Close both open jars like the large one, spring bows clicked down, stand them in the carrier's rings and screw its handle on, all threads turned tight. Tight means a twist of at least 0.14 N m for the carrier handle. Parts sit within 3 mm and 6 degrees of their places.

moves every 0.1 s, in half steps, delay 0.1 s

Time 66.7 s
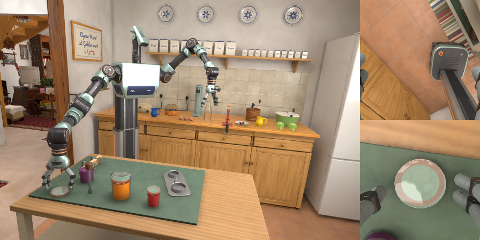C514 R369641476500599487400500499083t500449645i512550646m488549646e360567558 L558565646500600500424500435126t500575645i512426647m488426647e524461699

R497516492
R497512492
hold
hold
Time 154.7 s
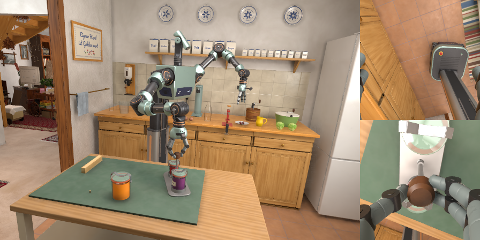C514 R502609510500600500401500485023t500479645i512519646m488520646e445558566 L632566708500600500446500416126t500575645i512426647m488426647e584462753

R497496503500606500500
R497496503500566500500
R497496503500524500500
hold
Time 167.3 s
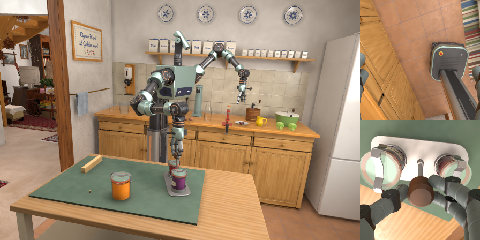C514 R502609509500600500483500599023t500479645i512518646m488520646e445558566 L632566708500600500446500416126t500575645i512426647m488426647e584462753

R497496505500610500500
R497496505500612500500
R499496504500612500500
R499496504500614500500
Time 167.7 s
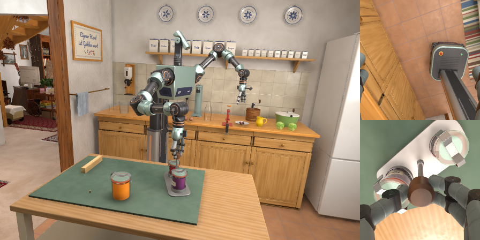C514 R501609510500600500560500580023t500479645i512518646m488520646e445558566 L632566708500600500446500416126t500575645i512426647m488426647e584462753

R499496503500612500500
R499498503500612500500
R499498503500610500500
R499496503500612500500
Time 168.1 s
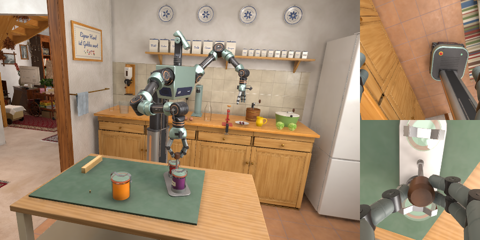C514 R501609510500600500599500513022t500480645i512518646m488520646e445558566 L632566708500600500446500416126t500575645i512426647m488426647e584462753

R499496503500614500500
R499498503500614500500
R499496503500612500500t500516494
R499496503500612500500
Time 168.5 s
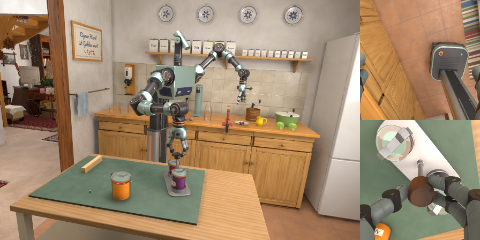C514 R502609510501600500578500437023t500480645i512518646m488520646e444558566 L632566708500600500446500416126t500575645i512426647m488426647e584462753

R498498501500612500500
R498498501500610500500
R498496501500612500500
R496496501500614500500
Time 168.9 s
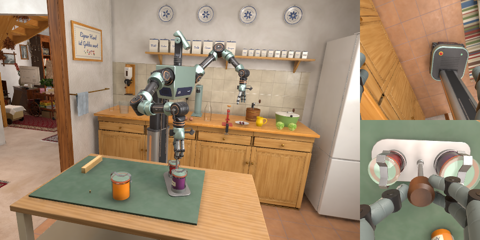C514 R502609510500600500509500400023t500479645i512518646m488520646e445558566 L632566708500600500446500416126t500575645i512426647m488426647e584462753

R496498501500612500500
R496498501500612500500
R496496501500610500500
R496496501500610500500
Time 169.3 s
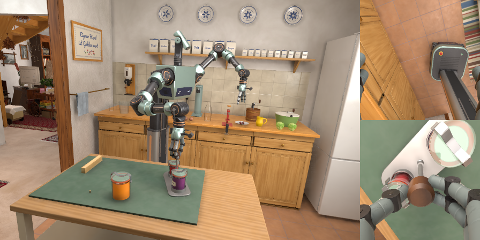C514 R502609510500600500433500425023t500479645i512518646m488520646e445558566 L632566708500600500446500416126t500575645i512426647m488426647e584462753

R496498501500610500500
R497498503500612500500
R497496503500612500500
R497496503502612499500
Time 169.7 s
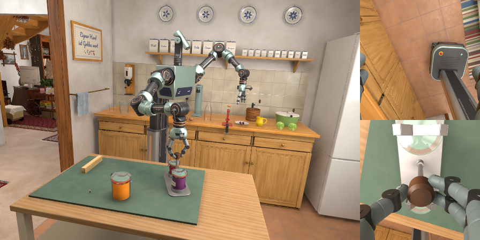C514 R502609509500600500400500496023t500479645i512518646m488520646e445558566 L632566708500600500446500416126t500575645i512426647m488426647e584462753

R497498503500604500500
R497496503500568500500t500515494i500489496m500489496
hold
hold
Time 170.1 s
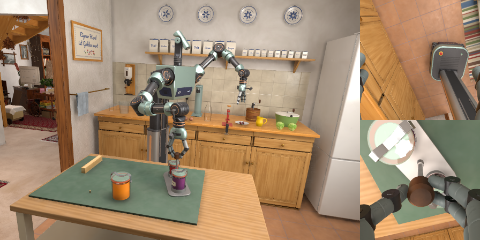C514 R502609509500600500410500544023t500479645i512518646m488520646e446559566 L632566708500600500446500416126t500575645i512426647m488426647e584462753

hold
R497496505500496500500t500508497i500495498m500494498
R497496505500490500500t500500501i500499500m500499500
R497496505499474498500t500499500i500502500m500502500
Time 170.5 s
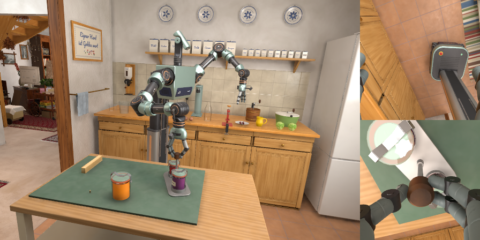C514 R502609509500600500409500542024t500478646i512518646m488520646e446558566 L632566708500600500446500416126t500575645i512426647m488426647e584462753

R499498504497452499500t500498500i500503500m500503500
R499498504498426501500t500497499i500504500m500504500
R499498504500404500500m500504500
R499498503500392500500m500502500
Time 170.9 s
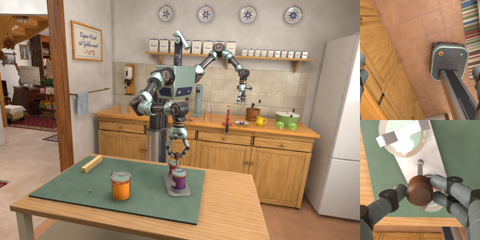C514 R502609510500600500400500492031t500475645i512522646m488524646e445558566 L632566708500600500446500416126t500575645i512426647m488426647e584462753

R499498503500392500500i500503500m500501500
R499498504500392500500m500501500
R499496504498390501500
R497496505498390501500
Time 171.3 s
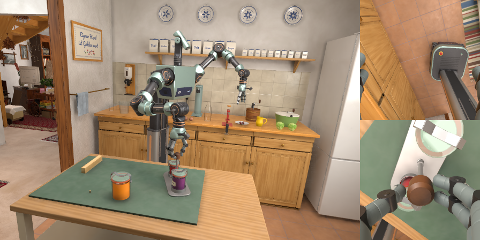C514 R502609510500600500435500424034t500474645i512524646m488525646e445558566 L632566708500600500446500416126t500575645i512426647m488426647e584462753

R497498503500388500500i500501500
R497498503500388500500
R497498503500390500500
R497498503500392500500
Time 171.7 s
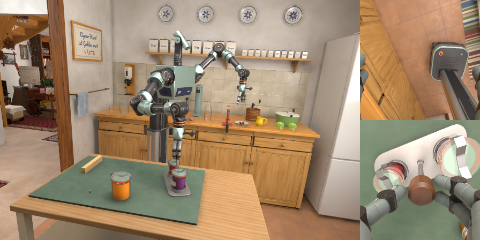C514 R502609510500600499509499400034t500474645i512525647m488525646e444558566 L632566708500600500446500416126t500575645i512426647m488426647e584462753

R497498503500390500500
R497498503500390500500
R499498503500392500500
R499498503500390500500
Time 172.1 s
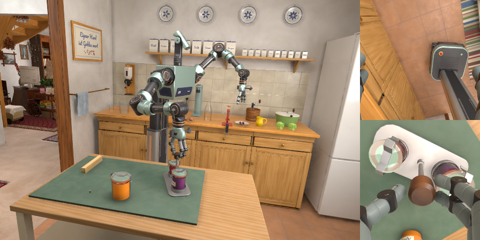C514 R502609510500600500577500436034t500474645i512525647m488525646e444558566 L632566708500600500446500416126t500575645i512426647m488426647e584462753

R498498501498388501500
R496498501498390501500
R497496503500392500500
R499496503500390500500
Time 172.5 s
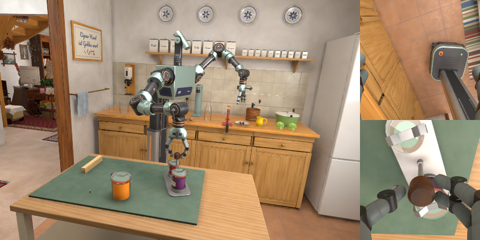C514 R501609510500600500600500501034t500474645i512525647m488525646e444558566 L632566708500600500446500416126t500575645i512426647m488426647e584462753

R498498501500390500500
R498498501498388501500
R499498503498390501500
R499498503500392500500
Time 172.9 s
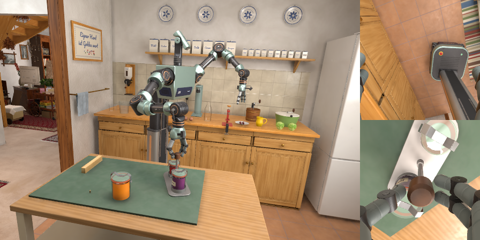C514 R501609510500600499561500579034t500474645i512525647m488525646e444558566 L632566708500600500446500416126t500575645i512426647m488426647e584462753

R499498503500392500500
R499498503500388500500
R499498503498388501500
R501498502498392501500
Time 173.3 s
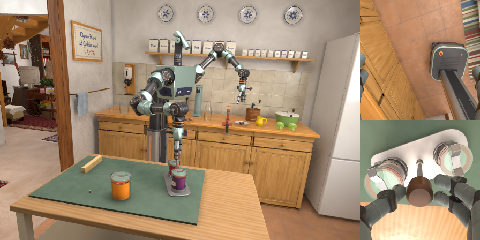C514 R501609510500600500497500600034t500474645i512525647m488525646e444558566 L632566708500600500446500416126t500575645i512426647m488426647e584462753

R501496502500396500500
R499496503500434500500
hold
hold
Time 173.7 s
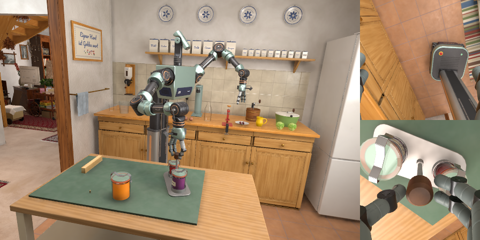C514 R502609510500600500442500581034t500474645i512525647m488525646e445558566 L632566708500600500446500416126t500575645i512426647m488426647e584462753

R499498503500500500500
hold
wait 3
R499498503500502500500t500504500i500495500m500496500
R497498503500504500500
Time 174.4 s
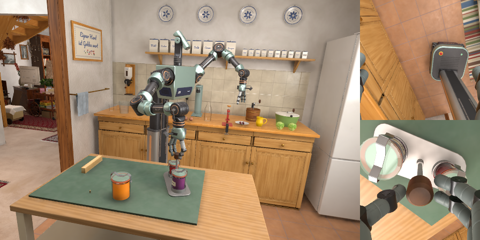C514 R502609510500600500442500581034t500474645i512525647m488525646e445558566 L632566708500600500446500416126t500575645i512426647m488426647e584462753

R496498501500506500500t500504500m500496500
R498496501500510500500t500499500i500496500m500496500
R499498503500518500500t500502500i500499500m500499500
R497498503500528500500t500508498i500495499m500495499
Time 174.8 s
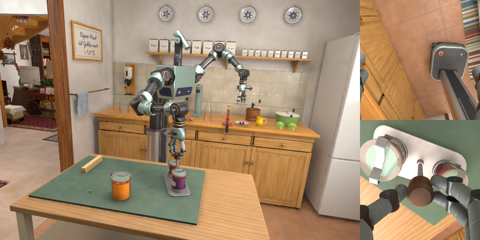C514 R502609510500600500445500584027t500476645i512520647m488521646e445558566 L632566708500600500446500416126t500575645i512426647m488426647e584462753

R497498503500560500500t500515495i500491497m500491497
R497498503500590500500t500517494i500488496m500488496
R497496503500604500500
R497496503500608500500t500517494i500487496m500487496
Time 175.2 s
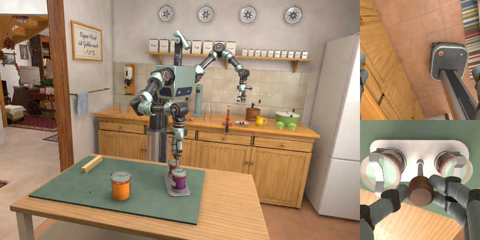C514 R502609510500600500493500600023t500479645i512518646m488520646e445558566 L632566708500600500446500416126t500575645i512426647m488426647e584462753

R497496503500610500500
R497496503500610500500
R497496503500608500500
R499496503500610500500
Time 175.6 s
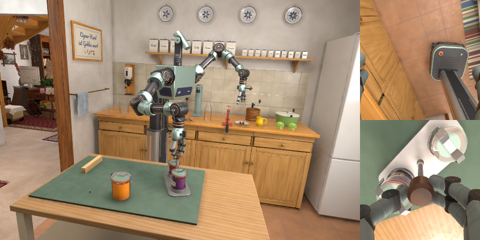C514 R501609510500600500566500575023t500479645i512519646m488520646e445558566 L632566708500600500446500416126t500575645i512426647m488426647e584462753

R499496503498608501500
R499496503498610501500
R499496503500610500500
R499496503500610500500
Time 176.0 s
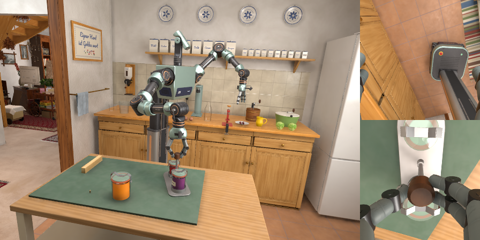C514 R501609510500600500600500505023t500479645i512519646m488520646e445558566 L632566708500600500446500416126t500575645i512426647m488426647e584462753

R499498503500608500500
R499498503500610500500
R499496503500610500500
R499496503500610500500
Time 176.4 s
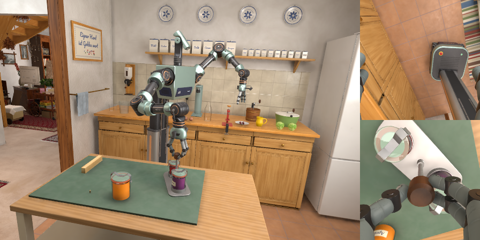C514 R502609510500600500574500433023t500479645i512518646m488520646e445558566 L632566708500600500446500416126t500575645i512426647m488426647e584462753

R498498501498610501500
R498496501498606501500
R497496503500582500500
R496498501500554500500
